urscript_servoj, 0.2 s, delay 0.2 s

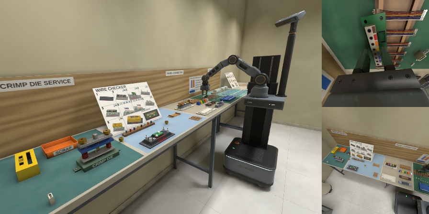R joints 88 47 83 0 50 85, 82 -535 46, 0 -1 -100, -13 99 -1, 32. Torso joints 467. Base. Camera 1727 174 366, -74 -63 -26, -64 77 -3
servoj([1.5290, 0.8132, 1.4480, 0.0007, 0.8749, 1.4786])
rq_move(168)
set_torso([0.467])
set_base([0.000, 0.000, 0.0000])

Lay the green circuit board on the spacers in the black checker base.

servoj([1.5341, 0.8350, 1.4470, 0.0024, 0.8555, 1.4722])
set_base([0.000, 0.000, -0.0003])
